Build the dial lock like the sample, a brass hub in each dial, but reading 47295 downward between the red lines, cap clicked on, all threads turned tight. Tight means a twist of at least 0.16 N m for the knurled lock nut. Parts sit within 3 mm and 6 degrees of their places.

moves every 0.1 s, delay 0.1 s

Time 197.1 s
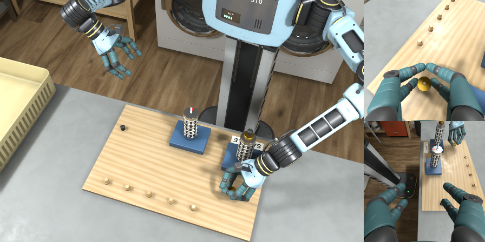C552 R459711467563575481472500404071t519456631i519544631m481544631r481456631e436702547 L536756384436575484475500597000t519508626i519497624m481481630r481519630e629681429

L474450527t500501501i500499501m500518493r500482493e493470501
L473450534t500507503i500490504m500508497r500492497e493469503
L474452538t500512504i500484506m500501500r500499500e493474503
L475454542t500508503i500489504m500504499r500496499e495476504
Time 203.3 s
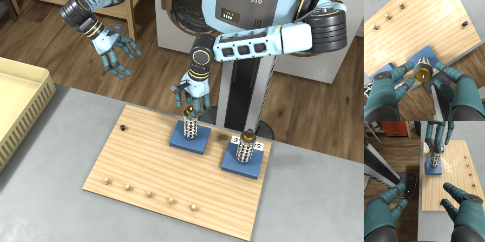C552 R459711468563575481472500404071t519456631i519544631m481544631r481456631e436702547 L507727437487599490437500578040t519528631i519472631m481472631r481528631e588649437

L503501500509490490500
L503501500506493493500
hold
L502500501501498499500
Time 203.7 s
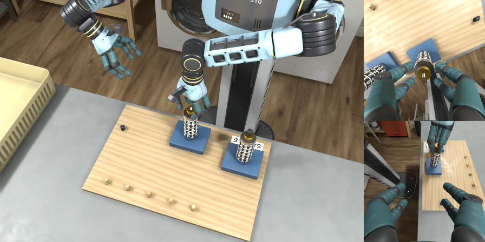C552 R459711468563575481472500404071t519456631i519544631m481544631r481456631e436702547 L508728437500600500428500570040t519528631i519472631m481472631r481528631e583653438

hold
hold
hold
L502499500500478500500t500494500i500505500m500506500r500495500
L502499500500456500500t500490500m500510500e496491507
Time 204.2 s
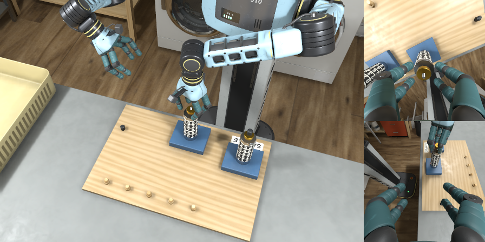C552 R459711468563575481472500404071t519456631i519544631m481544631r481456631e436702547 L508728437500600500428500569040t519528631i519472631m481472631r481528631e583653438

L502499500500439500500t500495500i500505500m500505500r500495500
L502500501500435500500t500495500i500505500m500505500r500495500
L501500501500434500500t500497500i500505500m500504500r500495500
L501499501500434500500t500498499i500504499m500504499r500496499e493487512
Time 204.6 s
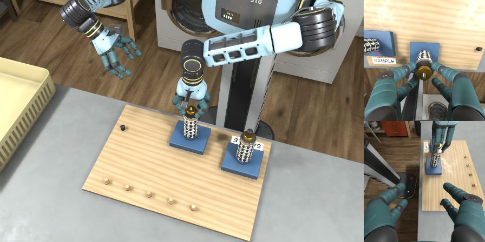C552 R459711468563575481472500404071t519456631i519544631m481544631r481456631e436702547 L508728437500600500401500516028t519521631i519477631m481479631r481523631e582650440

L501499500500433500500t500491497i500513495m500514495r500487495
L502499500500433500500t500497500i500505499m500505499r500495499
L502499501500433500500t500493498i500512496m500511496r500489496
L502499501500434500500t500504501i500496502m500494502r500504502
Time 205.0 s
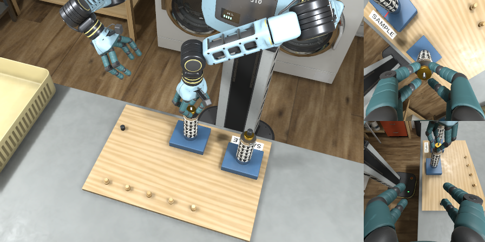C552 R459711468563575481472500404071t519456631i519544631m481544631r481456631e436702547 L508728437500600500420500440012t519514629i519486629m481488629r481514629e580645444

L501500500500434500500t500504501
L501500500500434500500t500506502i500492503m500492503e493493510
L501499500500434500500t500502502e495496506
L502499501500434500500t500501501i500498501r500502501e497499503
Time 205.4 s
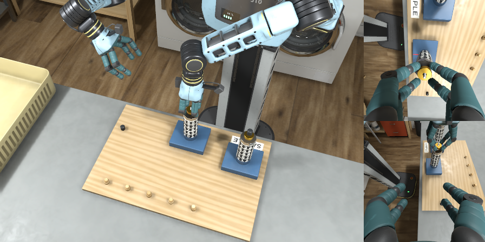C552 R459711468563575481472500404071t519456631i519544631m481544631r481456631e436702547 L508728437500600500487500401018t519518631i519484630m481484630r481516630e578641449

L502499500500433500500e498500501
L502500500500433500500e499502499
L502500501500433500500
L502500501500437500500
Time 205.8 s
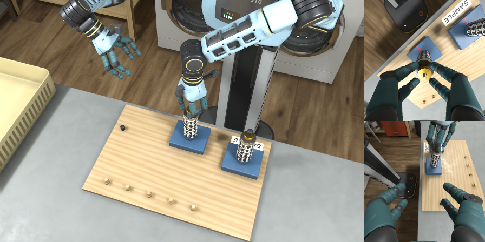C552 R459711468563575481472500404071t519456631i519544631m481544631r481456631e436702547 L508728437500600500562500421021t519519632i519482631m481482631r481518631e577640450

L501499501500456500500
L501499501500477500500
hold
hold
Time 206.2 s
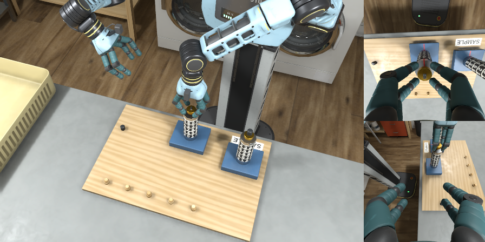C552 R459711468563575481472500404071t519456631i519544631m481544631r481456631e436702547 L508728437500600500595500468021t519519632i519482631m481482631r481518631e576638452

hold
Lt500494500i500506500m500505500r500495500
L502499501500501500500
Lt500494500i500506500m500505500r500495500
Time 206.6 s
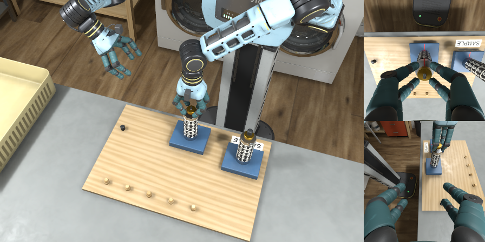C552 R459711468563575481472500404071t519456631i519544631m481544631r481456631e436702547 L508728437500600500595500469016t519516632i519484631m481484631r481516631e576638453

L502500500500505500500t500494500i500506500m500505500r500495500
L501500500500523500500t500494500i500506500m500505500r500494500
L501500500500544500500t500494500i500506500m500505500r500500499
L501499501500559500500i500506500m500505500
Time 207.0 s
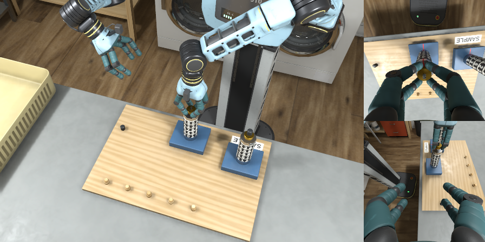C552 R459711468563575481472500404071t519456631i519544631m481544631r481456631e436702547 L508728437500600500590500455002t519509632i519490632m481489631r481512632e576639452

L501499501500564501500t500500499m500505500
L502500501500566501500t500496498i500505497m500503498r500494498
L502500500500566500500t500492497i500511495m500508496r500488497
L502500500500567500500t499488495i500515492m500513493r500483494
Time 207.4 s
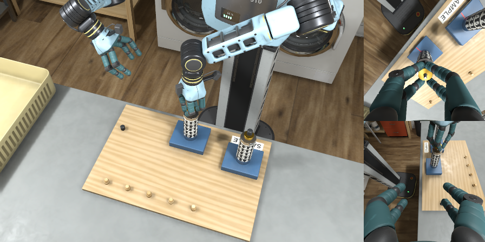C552 R459711468563575481472500404071t519456631i519544631m481544631r481456631e436702547 L508728437500600500534500406000t519507631i519493632m481493631r481511630e579643446

L501499500500566500500
L501499501500566500500
L501499501500566500500
L501499501500567500500
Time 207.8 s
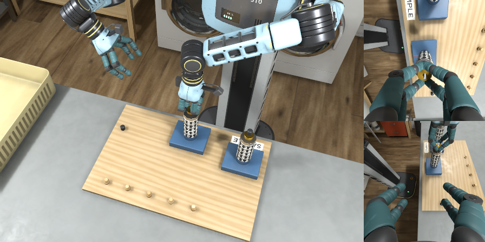C552 R459711467563575481472500404071t519456631i519544631m481544631r481456631e436702547 L508728437500600500457500410000t519503630i519494631m481494630r481508630e581648441

L501499501500567501500
L501499501500567501500e502511493
L501499501500566501500
L501499501500566500500
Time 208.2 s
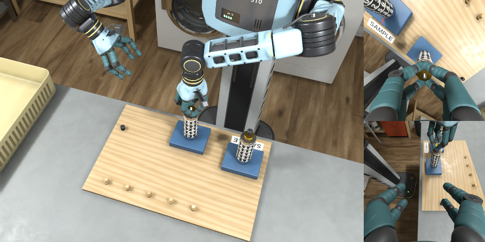C552 R459711467563575481472500404071t519456631i519544631m481544631r481456631e436702547 L508728437500600500405500468000t519503630i519494631m481494630r481508630e583653438

L501499501500566500500
L501499501500567500500
L501499501500567501500
L501499501500567501500
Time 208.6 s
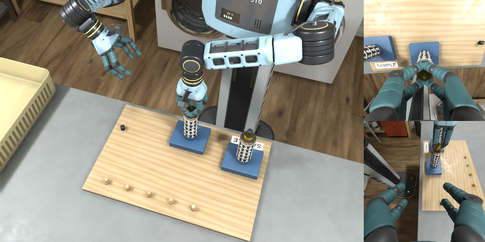C552 R459711467563575481472500404071t519456631i519544631m481544631r481456631e436702547 L508728437500600500411500546000t519503630i519494631m481494630r481508630e583657436

L501499502500567500500e500509497
L501499502500567500500
L501499502500566500500
L501499502500566500500
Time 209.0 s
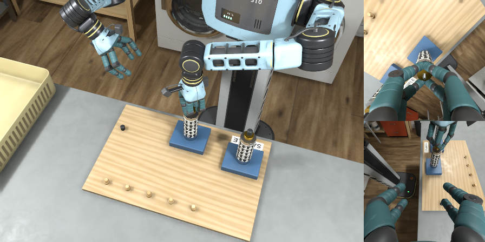C552 R459712467563575481472500404071t519456631i519544631m481544631r481456631e436702547 L508728437500600500471500596000t519502630i519494631m481494630r481508630e584661434

L501500502500566500500
L502499502500567500500e499507498
L502500501500567500500
L502499501500567500500
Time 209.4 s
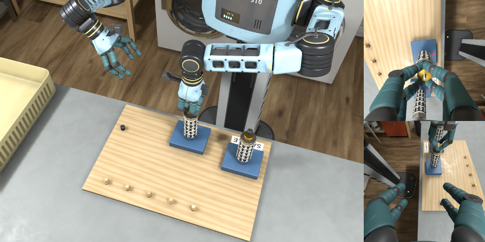C552 R459711467563575481472500404071t519456631i519544631m481544631r481456631e436702547 L508728437500600500548500588000t519502630i519494631m481494630r481508630e584664433

L502499501500563500500
L502499501500545500500
hold
hold
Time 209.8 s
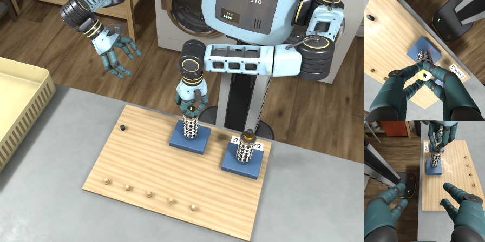C552 R459712468563575481472500404071t519456631i519544631m481544631r481456631e436702547 L508728437500600500592500540000t519502630i519494631m481494630r481508630e585666432

Lt499496498i500510495m500508496r500492497
hold
Lm500507496
Lt499500499i500505497m500503498r500496498
L502500501500496500500t499509501i500496499m500495500r500504500
L502499501500478500500t499514501i500489500m500489501r500509501
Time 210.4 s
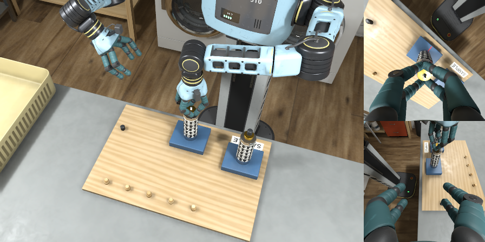C552 R459711468563575481472500404071t519456631i519544631m481544631r481456631e436702547 L508728437500600500593500537000t519503630i519493631m481494630r481508630e585667432

L502499501500457500500t499514501i500488500m500488501r500510501
L501499501500442501500t500512501i500489501m500489501r500510501e498492503
L501500501500436501500t500504500i500495500m500494500r500504500
L501500501500435501500i500499500m500499500
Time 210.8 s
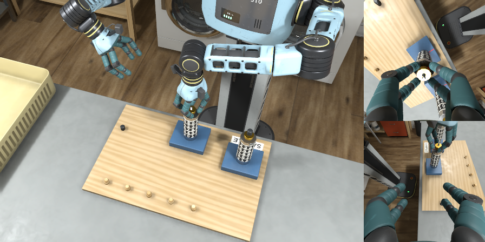C552 R459711468563575481472500404071t519456631i519544631m481544631r481456631e436702547 L508728437500600500571500571019t518518631i519483631m481483631r481517631e585665432

L501499500500435500500t500498500
L502499500500435500500
L502499500500434500500e498490504
L502499501500434501500
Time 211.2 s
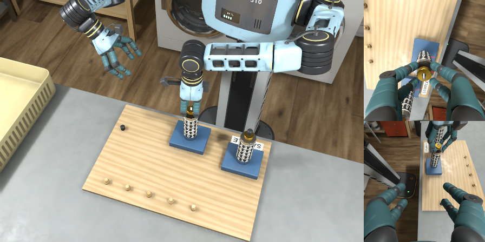C552 R459711468563575481472500404071t519456631i519544631m481544631r481456631e436702547 L508728437500600500501500600021t519518631i519481631m481481631r481518631e584663433

L501499501500434501500
L501499501500435500500
L501499501500435500500
L502499500500435500500
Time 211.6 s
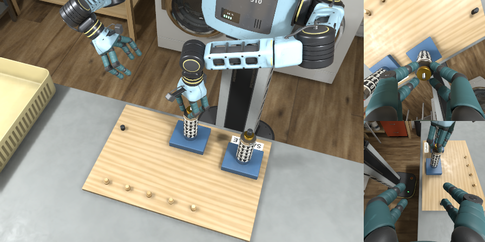C552 R459711468563575481472500404071t519456631i519544631m481544631r481456631e436702547 L508728437500600500429500571020t519518631i519481631m481482631r481518631e584659435

L502499500500434500500e497488506
L502500501500434500500
L502499501500434500500
L501500501500435500500
